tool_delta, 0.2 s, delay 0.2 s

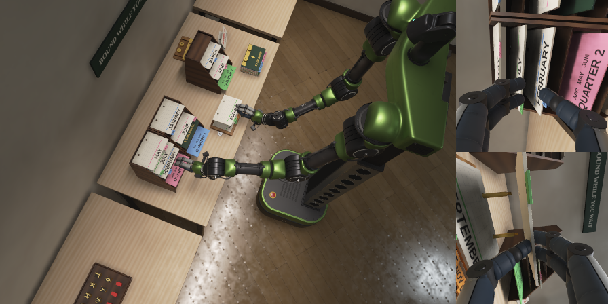R 174 1624 849, -93 -8 36, 7 -100 -3, 0, tips 0 -7 144, 12 7 146, -12 7 147. L -110 1517 497, -85 42 33, 40 91 -15, 18, tips 0 18 145, 12 -17 147, -12 -17 147. Base. Camera 1723, 7 94 35, 100 -7 0

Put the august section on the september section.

R500493499500501500500t500519490i500483492m500481490 L501500500500500500501t500500501i500499500m500500500 B500500500
